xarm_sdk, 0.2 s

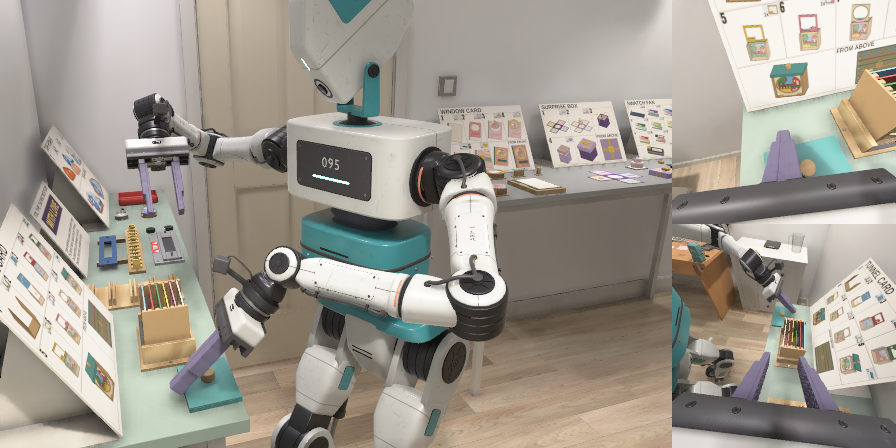R 365 -266 224, 31 64 -70, 90 -44 0, 50. L 547 43 31, 61 -36 -71, -51 -86 0, 0. Base. Camera 986 794 579, -70 -65 -31, -68 73 1
right.set_servo_cartesian([364.8, -265.9, 223.5, -179.8, -45.5, 63.6])
right.set_gripper_position(330)
left.set_servo_cartesian([547.0, 42.8, 30.8, 179.8, -44.7, -30.2])
left.set_gripper_position(0)
base.move(0.0, 0.0, 0.0)

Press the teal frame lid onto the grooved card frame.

right.set_servo_cartesian([364.9, -266.0, 223.6, -179.8, -45.5, 63.6])
left.set_servo_cartesian([544.5, 44.3, 36.8, 179.8, -44.7, -30.2])
left.set_gripper_position(73)
